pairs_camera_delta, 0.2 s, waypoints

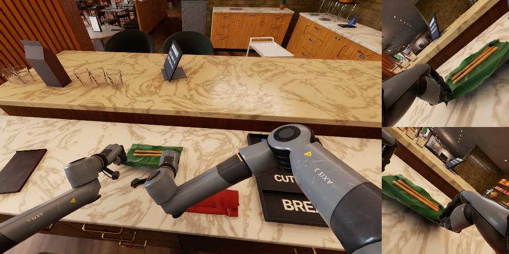R -89 157 647, 3 46 89, 8 -89 45, 0, tips 16 39 124, 24 51 125, 6 51 125, -13 48 121. L -302 146 682, 2 52 86, -9 85 -51, 0, tips 15 -38 124, 24 -48 124, 6 -50 125, -13 -48 121. Base. Head 6 46. Camera 644, 0 -70 -72

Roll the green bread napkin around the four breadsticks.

R: position x=+1 y=-4 z=+0 grip=+1 thumb thumb_x=+4 thumb_y=+27 thumb_z=-12 index index_x=-1 index_y=-16 index_z=-7 middle middle_x=+0 middle_y=-8 middle_z=-4 ring ring_x=-1 ring_y=+1 ring_z=+0 | L: position x=+0 y=-3 z=+0 rotation rx=+1.5 ry=+0.0 rz=+0.0 thumb thumb_x=+7 thumb_y=-32 thumb_z=-14 index index_x=-1 index_y=+16 index_z=-7 middle middle_x=+0 middle_y=+11 middle_z=-6 ring ring_x=-1 ring_y=-1 ring_z=+0 | base forward=+0 left=+0 turn_left=+0.0
